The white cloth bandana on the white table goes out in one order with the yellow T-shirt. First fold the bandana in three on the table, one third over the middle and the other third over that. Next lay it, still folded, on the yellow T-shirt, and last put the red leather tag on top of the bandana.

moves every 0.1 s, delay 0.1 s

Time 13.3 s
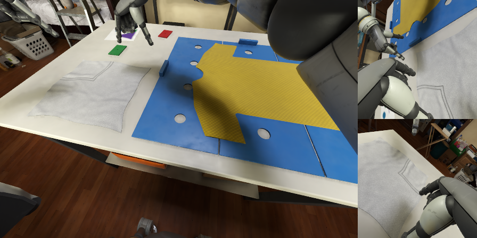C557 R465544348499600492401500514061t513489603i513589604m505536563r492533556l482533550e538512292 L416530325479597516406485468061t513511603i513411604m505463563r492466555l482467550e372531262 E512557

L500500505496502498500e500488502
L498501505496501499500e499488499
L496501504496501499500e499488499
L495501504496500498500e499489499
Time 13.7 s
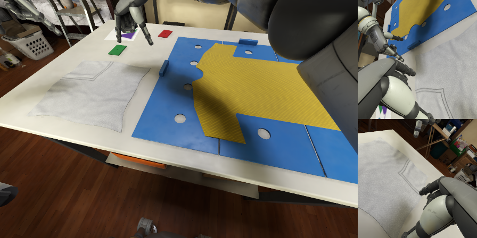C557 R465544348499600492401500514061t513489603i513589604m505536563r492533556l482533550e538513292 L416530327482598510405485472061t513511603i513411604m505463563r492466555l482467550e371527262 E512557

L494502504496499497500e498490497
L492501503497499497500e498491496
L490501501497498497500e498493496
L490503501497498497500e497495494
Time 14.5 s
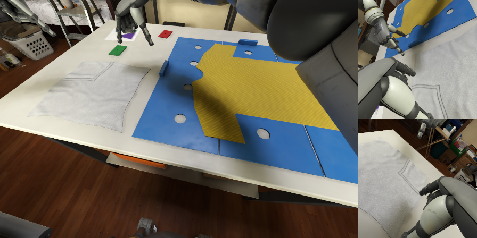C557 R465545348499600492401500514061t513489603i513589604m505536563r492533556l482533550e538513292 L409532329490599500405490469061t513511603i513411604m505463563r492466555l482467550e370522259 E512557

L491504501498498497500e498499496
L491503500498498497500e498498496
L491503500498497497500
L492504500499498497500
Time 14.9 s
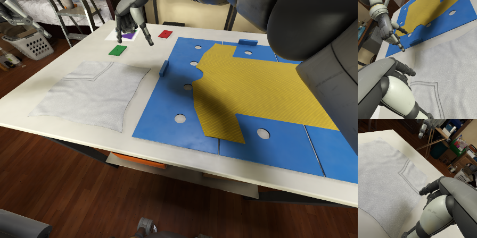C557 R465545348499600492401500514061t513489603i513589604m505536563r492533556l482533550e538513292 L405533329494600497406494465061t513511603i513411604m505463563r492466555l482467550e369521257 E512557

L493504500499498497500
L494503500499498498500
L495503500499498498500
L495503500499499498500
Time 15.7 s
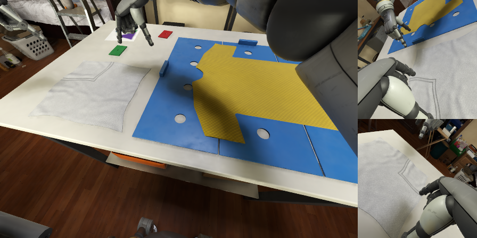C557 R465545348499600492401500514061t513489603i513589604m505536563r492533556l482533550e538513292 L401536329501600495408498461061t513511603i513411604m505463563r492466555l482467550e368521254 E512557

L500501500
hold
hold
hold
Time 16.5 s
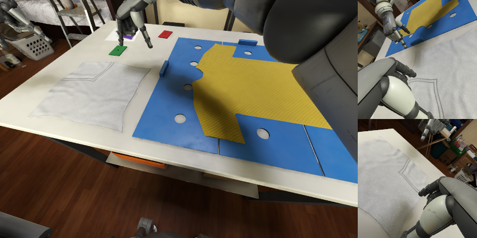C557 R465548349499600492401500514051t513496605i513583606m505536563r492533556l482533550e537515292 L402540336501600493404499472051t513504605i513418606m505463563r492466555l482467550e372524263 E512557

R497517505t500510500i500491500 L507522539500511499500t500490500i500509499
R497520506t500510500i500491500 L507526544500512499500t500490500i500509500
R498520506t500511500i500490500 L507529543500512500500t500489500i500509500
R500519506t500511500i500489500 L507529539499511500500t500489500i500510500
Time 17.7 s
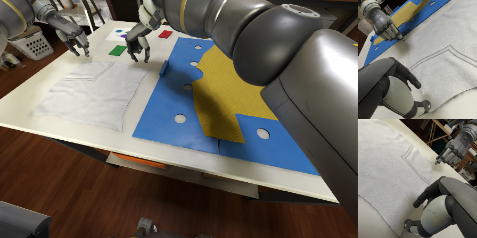C557 R464562354499600492401500514008t513523603i514552604m505536562r492534555l482533550e531523292 L407562364500600491401501512009t513476603i514447604m505463562r492466555l482467549e403528300 E512557

R500501500t499495501l500500501 L500501500t499505501i499493501m500500501
R501506499 L501506499500501500500i500496501r500500501
R503511498 L502511498
R504514498 L502514499
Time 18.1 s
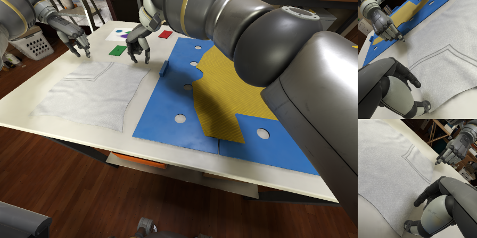C557 R465565353499600492401500514017t512519604i513559605m505536562r492533556l482533550e532524292 L407565364499600491401501512017t512481604i513440606m505463562r492466556l482468550e402530299 E512557

R502513499 L501514499500500501500
R501510499 L501510499
R501507499 L500507499
L500504500
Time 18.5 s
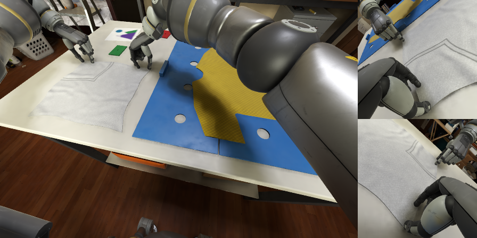C557 R465569353498600492401500514017t512519604i513560605m505536562r492533556l482533551e534527292 L407568364499600491401500512017t512481604i513440606m505463562r492466556l482468550e401532298 E512557

hold
R500503501499500499500
Ri500501500 Li499499500
hold
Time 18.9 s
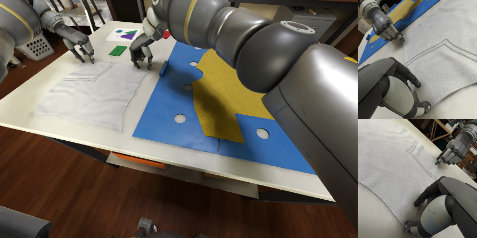C557 R465569353499600491401500514017t512519604i513560605m505536562r492533556l482533551e533527293 L407569364499600492401500512017t512481604i513440605m505463562r492466556l482468550e401532299 E512557

Rt501501501i500498500 Lt500498501i499502500
R499502501t500504500i500495500 L501503501t500496500i500505500
R498502501t500505500 L502503500t500495500
R497502501t500505500i500495500 L503503500t500494500i500506500
R497502501t500504500i500494500 L502503500i500506500
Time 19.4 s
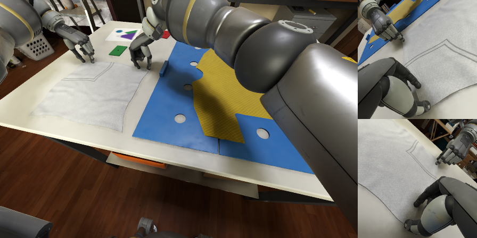C557 R465569353499600491401500514012t512522604i513557605m505536562r492533556l482533551e532527292 L408568363499600492401500513013t512479605i512444605m505463562r492466556l482468550e401533298 E512557

R497502501t500504500 L502503500t501495500i501506500e498498499
R497502501t500504500i500494500 L502503500t500495500i501507500e497498498
R497502501t500504500i501494500 L502503500t500495500i501507500
R497502501t500504500i501493500 L502503500t500495500i501507500
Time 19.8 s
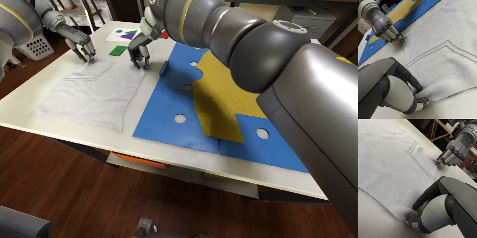C557 R463569353499600491401500514005t513527605i513552606m505536562r492533556l482533551e530527292 L409568363499600492401500513004t513473605i513450606m505463562r492466556l482468550e400532298 E512557

R497502501t500505500i501493500 L502503500t500494500i501508499
R497503501t500505500i501493499 L502503500t500494500i501508498
R498503501t500505500i501493498 L503503500t500493500i501508498
R498502501t500505500i501493498 L503503500i501504499
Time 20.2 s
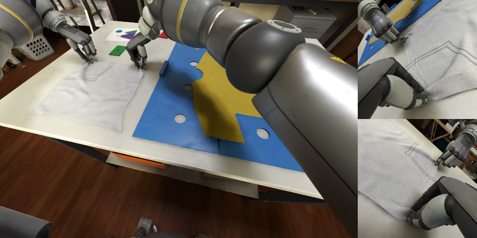C557 R462569353499600491401500514000t513531605i514545606m505536562r492533556l482533551e528527292 L410568363499600491401500512000t513469606i514456606m505463562r492466556l482468550e399533297 E512557

R498502501t500507499 Lt500491497i501508497m500500499r500500499
R498502501501500500500t500502499 L501503500500500500500t501485494i502512495m500500497r500500497l501499498
R499498499504500499500t500508498i501494498l500500499e513495503 L500499499504500499500t502482493i503516493
R500493497508500499500t501513496i502490496m501500498r500501498l500500498e524490505 L499493497508500498500i503515494m500500497l501499498
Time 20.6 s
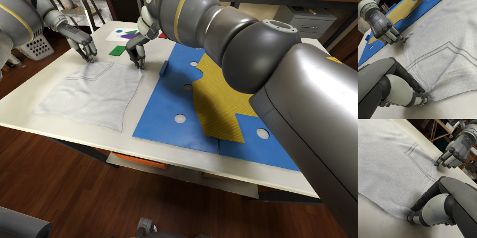C557 R461568353499600492401500514000t513531605i514544606m505536562r492533556l482533550e529526292 L411568363498600492401499513000t512469606i514457605m505463561r492466554l482467549e397533296 E512557

R500487494511500498500t501517494i502486494m501500497r500500497l501500498 L497487494511500498500m500500497r500500498l500500498
R499483491513500498500l501500498 L498482491513500497500r500500498l500500498
R499484489514500498500m500500497r500500498l501501498 L497483489514500497500m500500497r500500498l500500498
R499486489513500498500i495490496m500500497r500500498l501500498 L497486489513500497500r500500498l500500498
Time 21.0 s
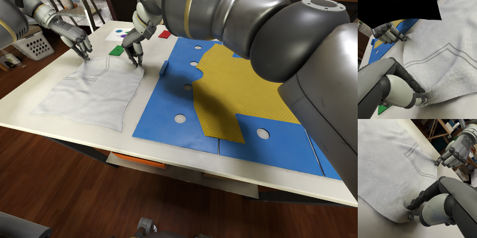C557 R461563351502600509401501515000t510539603i521539604m506536559r492533553l482533548e542519293 L410563361502600509401501513000t512470606i514458605m505463557r492466552l482467546e387534285 E512557

R500492493508500499500r500500498l500500498 L498491493508500498500m500500498r500500498
Rm500500497r500500498l500500498 L499497497m500500498r500500498l500499498
R500502501t505506499i498492496r500500498l500500498 L500501501500500500500m500500498r500499498
Rr500500498 Lm500499498
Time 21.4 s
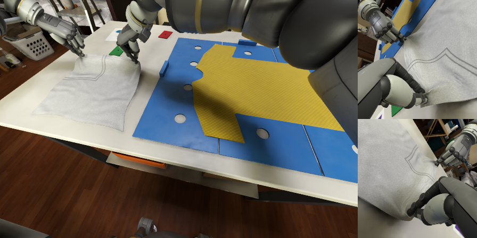C557 R461560349504598519401501515000t508543601i518537604m506537556r492533551l482533545e545516293 L410559358504598519401502513000t512470606i514458605m505463554r492466549l482466544e383533281 E512557

R500499499t506507499i499492496m500500498r500501498l500501498 Lr500499499l500499499
Rt508508498i501491496 Lr500499499
Rt508509498m500500498r500501499 L500501500
Rm500500498r500501499l500501499
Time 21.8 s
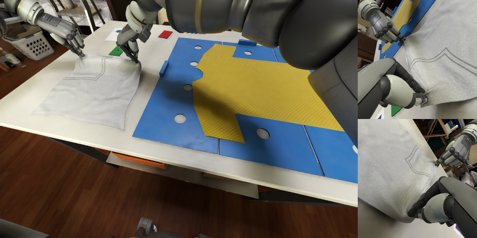C557 R461560349504598519401501515000t506542603i516535603m505538556r492534548l482534543e545516293 L410559359504598519401501513000t513470606i514458605m505462553r492465547l482465543e383533281 E512557

Lr499499499
Rm500500498
Rr499501499
hold
R499497496504500499500 L499497496504500499500
R499493490510500498500r500501500e512492499 L497493490510500498500
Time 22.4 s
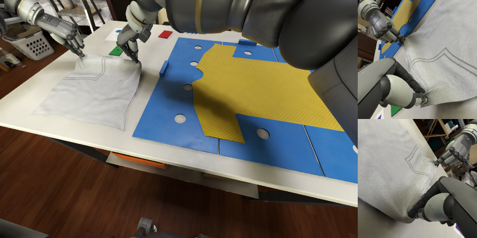C557 R461560348504598521401501515000t505542603i516535603m505540555r491536547l482535543e545515292 L410559358504598521401502513000t513470606i514458605m505462553r491464547l482465543e382533279 E512557

R498489483513500497500e516492498 L495489483514500498500
R497488479514500497500e515492498 L495488479514500498500
R496490477514500497500e513489497 L495490476514500497500
R496493474514500498500e510485497 L495492473514500497500
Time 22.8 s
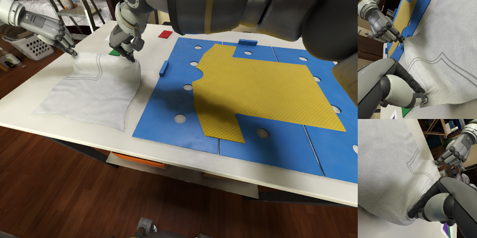C557 R460555341508591540401502515000t505542603i516535603m505540555r491536547l482535543e551512292 L408554350507591540401502513000t513469606i514458605m505462553r491464547l482465543e372528263 E512557

R496497472514499498500e508488497 L495495471514501497500
R496501472514499497500e504502500 L495500471514501498500
R496506474514500497500 L494506473514500498500
R495510475514501497500 L494510473514500497500
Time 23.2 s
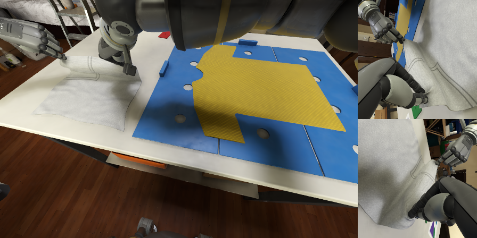C557 R458554330511581558401503515000t506542603i516535603m505540555r491536547l482535543e554510291 L406554339511581557401503514000t513469606i514458605m505462553r491464547l482465543e366514243 E512557

R496513476514500497500 L494514475515500497500
R496516477514500498500e493515503 L494518477515500497500
R497518482514500498500e493525503 L495519481514500497500t501482494e499507471
R497517487514500498500e493530503 L496519486513500497500e498517475
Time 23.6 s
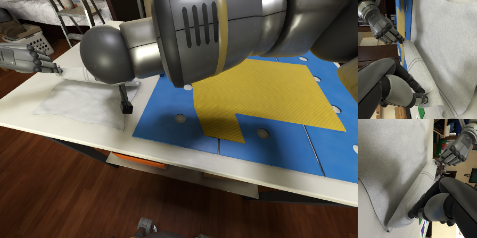C557 R457560321513567573401503516000t506542603i516534602m505540555r491536547l482535543e551516292 L404560330514567573401504515000t513469606i514458605m505462553r491464547l482465543e366511229 E512557

R498514491512500497500e494527502 L497516490512500498500e498518481
R500512494510500498500m500499499e495522501 L499513493510500498500e499516487
R500508497506500499500t507504499i500498499m500499500r500500501l500500501e497514500 L500508496506500499500t501487495i502510496m500500501r500500501l500500501
Rt507491502i498511503m500499501r500500503l500500502 Lt500499498i500497500m500501505r501502503
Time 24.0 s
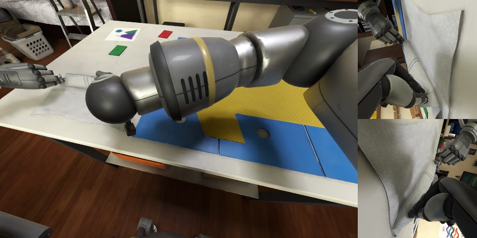C557 R456565318515555582401503516000t506542603i516534602m505540556r491536547l482535543e549526293 L404565327516555582401505515000t513469606i514457605m505462553r491464547l481465543e365517222 E512557

R500500499t507480502i497522503m500498503r500498506l500499504 L500501500t500510499i499485501m500501507r500502507l501503505
Rt507478502i497524503m500497505r500498507l501498506 L499501500500500500500t500513499i498483500m500500505r500501507l501502504
Rt508473502i496533504m500498505 Li499486499m500500502r500500505
Rt511473502i496534504m500499504 L500500500m500500502r500500502l500500501
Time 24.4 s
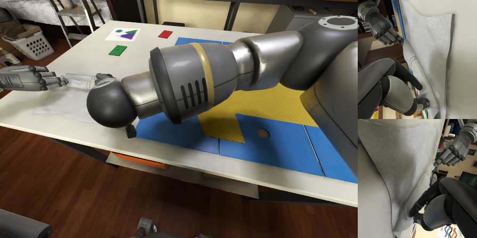C557 R456565318515555582401503516009t511524604i513554604m505537561r492534555l482533549e549526293 L403565327516555582401505515015t513480604i513442605m505463559r491466554l482467547e365517222 E512557

Rt503492500i499510501l500500501 Lt500502500i500498500m500500502r500500501l500500501
Rt499501500i500498501 Ll500500501
Rt498505501i501493501 Lm500500502l500500501
Ll500500501
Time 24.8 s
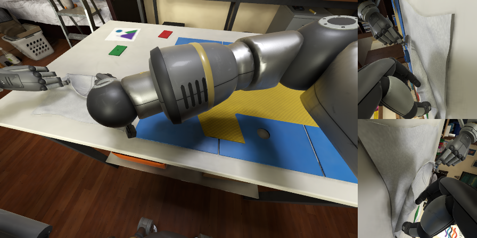C557 R456565318515555582401503516020t513517604i512563605m505536563r492534555l482533550e549526293 L404565327516555582401505515018t513482604i513439605m505463562r492466555l482467548e365517222 E512557

Ll500500501
Ll501500501
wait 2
R498498492495502502500e499509500 L499498492496498501500e501497493
R497495483489504503500e498517499 L497495483491496502500e502493485
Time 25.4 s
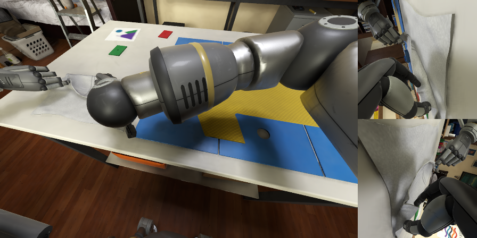C557 R456565318515556582401503516017t513519605i513560605m505536563r492534555l482533550e549527293 L404565326515555582401505515018t513482604i513439605m505463563r492466555l482467550e366517221 E512557

R498492474485505504500e496514499 L496492476489495502500e504492478
R499490470485505504500e495504500 L495490472488495502500e505493474
R500489468485504505500e495494501 L494489470488495502500e507492473
R501489468486504505500e496492501 L493489470488495503500e508487475
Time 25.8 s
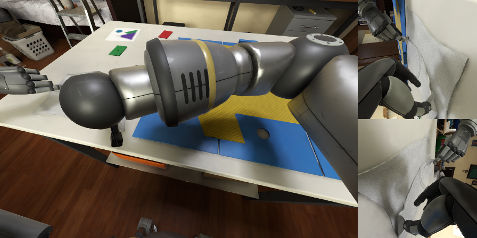C557 R455561304516574565403501523017t513519605i513560605m505536563r492534555l482533550e547529293 L401561314507570571400503506018t513482604i513439605m505463563r492466555l482467550e368513211 E512557

R501492468486505504500e495492501 L493493469488495503500e509482477
R500497468486505504500e494490500 L493497470489496502500e510481479
R500501471488504503500e495487500 L494502473491497501500
R501504477491503502500e496493500 L496504478494497501500
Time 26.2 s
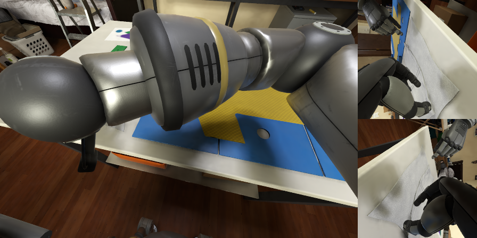C557 R456560292515585550404500529017t513519605i513560605m505536563r492534555l482533550e545525293 L398560302500579561400500500018t513482604i513439605m505463563r492466555l482467550e372506202 E512557

R500504487 L497503488496498501500
L499501496
hold
hold
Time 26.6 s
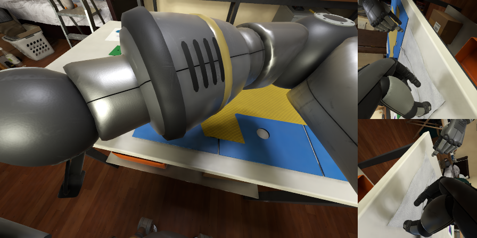C557 R456561287515588545405500531017t513519605i513560605m505536563r492534555l482533550e544525293 L397561298498582557400499498018t513482604i513439605m505463563r492466555l482467550e373505200 E512557

R501506502 L502506503
R502513503 L504513506
R502516504499501500500 L504517507500501500500
R501515503 L503515504
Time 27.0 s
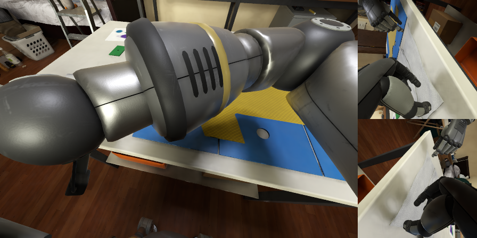C557 R456565288515588545405501531017t513519605i513560605m505536563r492534555l482533550e545528293 L398565299499582557400499498018t513482604i513439605m505463563r492466555l482467550e371506203 E512557

R501511502 L501511502
R500508501t500502500i500498500 L501508501t500498500i500502500
R499504501t500505500i500495500 L502504501500501500500t500495500i500505500
R498502501t500506500i500495500 L502502500i500505500
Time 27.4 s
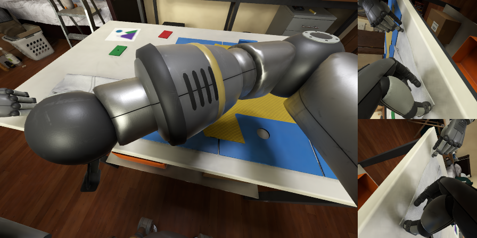C557 R456569289515588544405501531015t513520605i513559606m505536563r492534555l482533550e545530293 L399569300499582557400499500015t513480604i513441605m505463563r492466555l482467550e371507205 E512557

R497502501500501500500t500506500i500494500 L502502500500500500500t500496500i500505500
R497502501t500506500i500494500 L503502500t500496500i500506500
R497502502500500500500t500506500i500494500 L503502501t500496500i500506500
R498502502t501506500i501493500 L503502501t500496500i501506500
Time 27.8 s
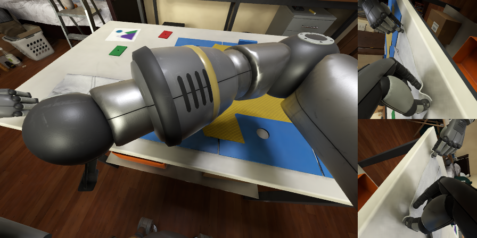C557 R455569289515588544405500532007t512526605i513554606m505536563r492534555l482533550e544531293 L400569300500582557400500500009t512476604i513446606m505463563r492466555l482467550e371507205 E512557

R498502502t501506500i501493500 L502502501t500496500i501507500
R498502501t500506499i501492499 L502502501t500496500i501507500
R498502501t500506500i501492499 L502502501t500496500i501507499
R497502502t500507499i501491498 L502503501t500495500i501508498
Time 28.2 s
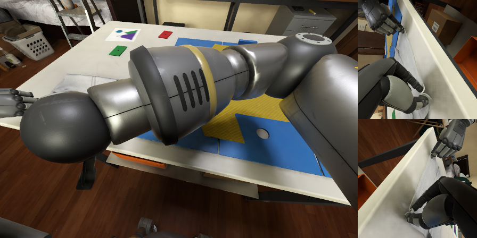C557 R454569290515588545405500532000t512532605i513548606m505536563r492534555l482533550e543531293 L402569300500582557400500500000t512471605i513453606m505463563r492466555l482467550e371507205 E512557

R497502502t501507500 L502503500t500495500i501507498
R497502501t501507499i501496499 L502503500t500495500
Rt502509497i501492497m500500499 Lt500494500
R499501500499500500500t503515495i503486495m500500497r500500498l500500498 L500502500t501493500i501505499
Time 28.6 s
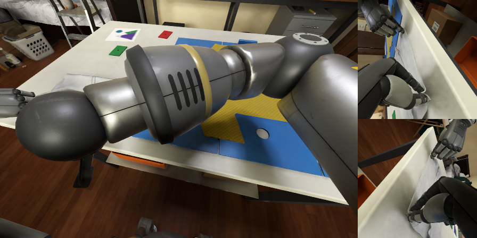C557 R453569290515588545405500532000t511533606i514545606m505536563r492534555l482533550e542531293 L402569301499582558400500500000t512468605i514456606m505463563r492466555l482467550e371507205 E512557

R500497502496500501500t503518494i503483493l501500498 L500497501495500501500t501491499
R501492503492500501500m500500497r500500498e507495501 L501492503490500502500t501492497
R502487506488500502500t502515495i500486494m500500497r500500498l501500498e510486501 L501486506487500503500t502485496i502512496m500500498r500500498l500500499
R502482507487500502500t502511497i500489496r500500498e512479501 L501483507485500503500t501487496i501511496m500500497l500500498
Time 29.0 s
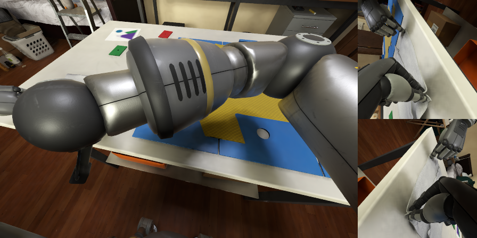C557 R453566290514592537405501532000t511535606i515545606m505536559r492534553l483533548e545528293 L403567301498587550400498500000t512466606i514455606m505463563r492466555l482467550e370502209 E512557

R503482509486500502500t502510497i500490497m500500497r500500498l500500498e513477500 L501482509484500503500t501488497i501509497r500500497
R503484510487500503500r500500498e513479499 L502485511485500503500m500500497l500500498
R501490507491500502500m500501499r500501498l500501499e509488499 L501491508490500502500r500500498
R500496502i500491497 Lm500500497r500500498l500499498
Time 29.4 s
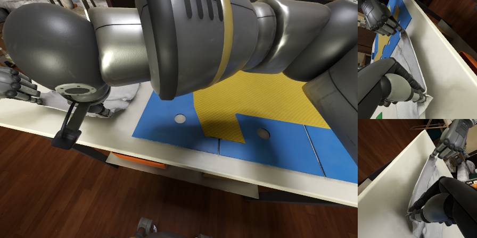C557 R454559294510598520405504532000t511533606i515544606m505536556r492534551l482533546e549520292 L403560304494595530400493501000t510466606i514456606m505463559r492466552l482467547e369499220 E512557

hold
Lr500499498
hold
hold
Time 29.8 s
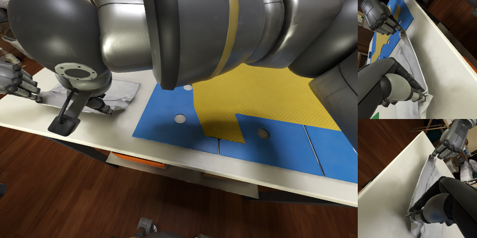C557 R454559294510598518405504531000t510534606i514544606m505537556r492535550l482534545e549520293 L403560304494596529400493501000t510466606i514456606m505463557r492465550l482466545e369499220 E512557

R500500500
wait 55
R502495506495500502500e506494499 L501494505494500501500
R503489512489500503500e509494499 L502489512487500502500
R505487519486500503500e510494499 L504488519484500503500
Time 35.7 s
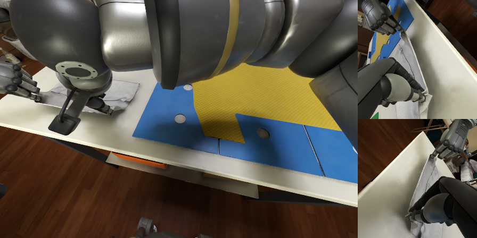C557 R455557296508599511405505531000t510534606i514544606m505537556r492535550l482534545e551518293 L403558306492598520400492502000t510466606i514456606m505463557r492465550l482466545e368500226 E512557

R504487522485500503500e507499499 L504488522484500504500
R505488526486500503500 L505488525484500504500
R506492527486500503500 L505492527484500503500
R506498529486500502500 L505499529484500503500
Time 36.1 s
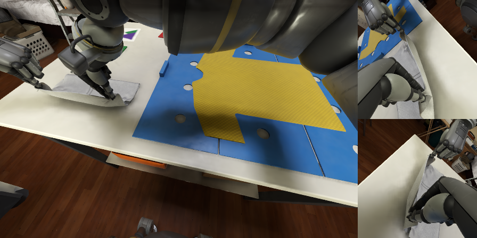C557 R457553306504599490405507530000t510533606i514544606m505537556r492535550l482534545e554520293 L405553316487599497401487504000t510466606i514456606m505463557r492465550l482466545e367513247 E512557

R505502530486500502500 L504502528484499503500i502510497
R505506528486500502500e493507501 L505506527484499503500t504487496i502511496m500500499e527559560
R506509527487500503500e492502501 L507509526484500503500t504485496i502512496m500500498r500499499l500499499e527526551
R505512524488500503500e491503501 L507511524484501504500t503487496i501511496m500500498r500499498e522499539
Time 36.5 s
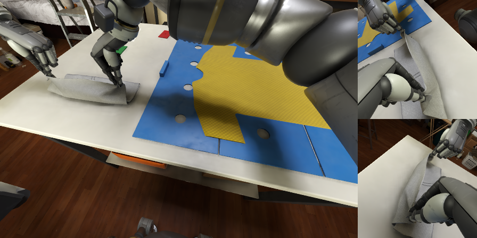C557 R459554315502596472405510528000t510533606i514544606m505537556r492535550l482534545e551524293 L407555325484596476401485506000t510465606i514456606m505463556r492465550l482466545e377536271 E512557

R504515521488500502500e488506501 L505513521485501503500i501510496r500500499e518486531
R503517518487500502500e487507500 L504515517486500503500t503486496i501511496e516482526
R503517514487500502500e485506500 L503516514486500503500t504484495i502512495m500500499l500500499e517481524
R502514511489501502500e486507500 L502515510487500503500t504483495i502513495r500499499e517482521
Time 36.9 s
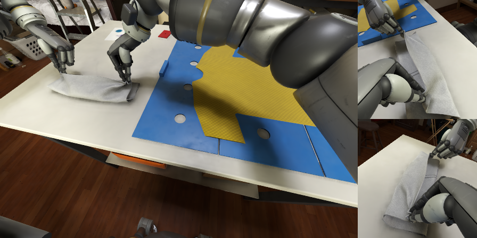C557 R460560323498589454404511526000t510533606i514544606m505537556r492535550l482534545e545526293 L409560333479587456402482510000t510466606i514457605m505463555r492465549l482465544e384529283 E512557

R501512508491501502500e487509499 L501512507489500503500t504482494i503515494m500500498e515485518
R501509504493500501500t503508498i501494498m500500501r500500501l500500501 L500509504493500502500t504486496i502512496m500500499e511491513
Rt503498499i500504500m500499503r500500502l500499502 L500504502t503499499i500500499m500500502r500502502l501502502
Rt503488499i499514500m500499506l500499503 Lt503512499i499487500m500501507r500503504l501503504
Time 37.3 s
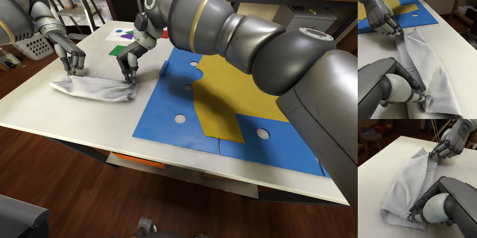C557 R461564326496582443404512525000t510533606i514544606m505537556r492535551l482534546e541529293 L409564336477580444403481513000t510466606i514457606m505463554r492464548l482465544e389525289 E512557

Rt502486499i498519501m500500505r500500502l500500503 Lt503516499i499483500m500500505r500501504l500501504
Rt501487499i499514499 Lt502516498i499484499m500499504r500500503l500500503
Rt500494500m500500501r500500502l500500501 Lt500508499i499492499m500500502r500500502
Rt500498500i500501499l500500501 Li500498500m500500502r500500502l500500501
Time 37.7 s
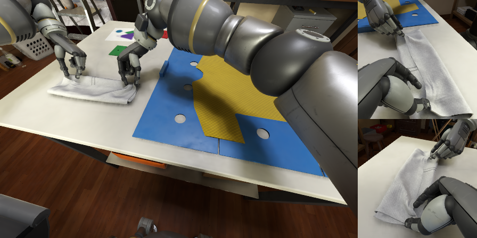C557 R461564326496582444404512525017t512519605i513560606m505537562r492535553l482534549e541529293 L409565336477580444403481513017t513481604i513440605m505463560r492466553l482467548e389525289 E512557

Ll500500502
Rr500500501 Lm500500501r500500502
Rl501499501 Li500501500
Rr500499501
Lm500500501
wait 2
R501499504508500499500 L500499504507500499500
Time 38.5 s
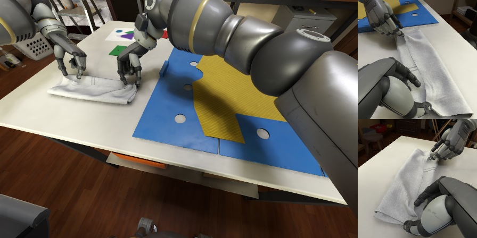C557 R461564326496583444404512525017t512518605i513560605m505537562r492534555l482533550e541529293 L409564336477580444403481513018t512482604i513439605m505463562r492466555l482467550e389525289 E512557

R502498508515500498500 L501498508515500497500
R502495510518500497500 L502495510519500496500
R502494511518500496500 L502495510518499497500t501502500i500498500
R503490511512503497500 L502495509512496498500
